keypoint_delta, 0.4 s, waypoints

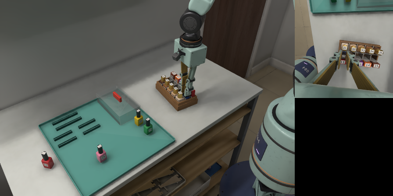R 163 739 938, 0 100 0, -47 0 88, 17. Base. Camera 827, -1 64 77, 100 2 0

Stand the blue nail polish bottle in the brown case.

R500501500507500487493500513 B500500500
